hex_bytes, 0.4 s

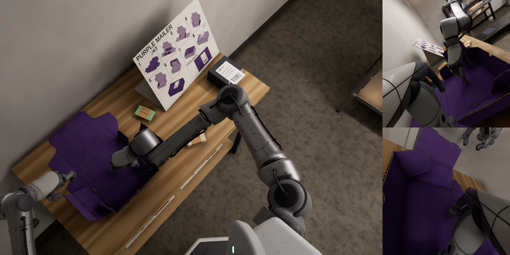R -244 1286 418, -1 100 0, -97 -1 -25, 52, tips 11 3 133, 16 95 135, 7 47 78, -11 44 70. L -423 1159 311, 13 98 16, -60 20 -77, 33, tips 14 -16 125, 16 -83 124, 6 -47 80, -11 -43 71. Base. Camera 1303, 2 90 43, 100 -2 0

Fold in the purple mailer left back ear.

7FE7FD800800800800896800800800800800800800800800800800800631868B198E77BF6D2B478067E87E8800800800800800800800800800800800800
